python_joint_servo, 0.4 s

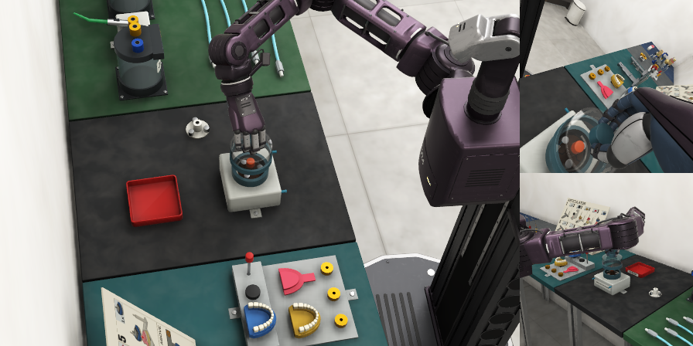R joints 106 47 -106 93 136 -71 -72, 459 -120 164, 0 0 -100, -31 95 0, 22, tips 12 22 104, 18 58 106, 3 58 105, -10 51 103, -23 53 92. Torso joints 608. Base. Camera 592 980 1566, -8 -58 -81, -100 9 3
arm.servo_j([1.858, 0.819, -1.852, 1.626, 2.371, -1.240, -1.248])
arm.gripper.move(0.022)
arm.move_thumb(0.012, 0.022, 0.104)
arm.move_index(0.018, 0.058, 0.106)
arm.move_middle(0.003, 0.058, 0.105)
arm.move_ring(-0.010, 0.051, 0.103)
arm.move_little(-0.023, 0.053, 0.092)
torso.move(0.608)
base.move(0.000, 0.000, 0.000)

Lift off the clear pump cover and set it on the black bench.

arm.servo_j([1.980, 1.192, -1.993, 1.850, 2.168, -1.016, -0.840])
arm.gripper.move(0.008)
arm.move_thumb(0.014, 0.043, 0.097)
arm.move_index(0.017, 0.045, 0.102)
arm.move_middle(0.003, 0.050, 0.102)
